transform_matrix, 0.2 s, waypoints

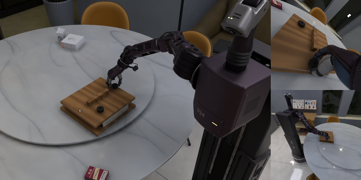R 103 -630 88, 0 0 -100, 98 -19 0, 30, tips 13 18 105, 20 60 106, 5 60 106, -8 34 55, -18 32 50. Base. Camera 690 395 1020, -45 -63 -63, -83 56 2
matrix: 0.194 0.981 0.002 0.103 0.981 -0.194 0.001 -0.630 0.001 0.002 -1.000 0.088; gripper: 0.030; thumb: 0.013 0.018 0.105; index: 0.020 0.060 0.106; middle: 0.005 0.060 0.106; ring: -0.008 0.034 0.055; little: -0.018 0.032 0.050
base: 0.000 0.000 0.000

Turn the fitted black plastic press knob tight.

matrix: 0.203 0.979 0.002 0.103 0.979 -0.203 0.001 -0.630 0.002 0.002 -1.000 0.087; gripper: 0.012; thumb: 0.016 0.052 0.090; index: 0.018 0.043 0.100; middle: 0.005 0.045 0.099; ring: -0.008 0.034 0.052; little: -0.018 0.033 0.048
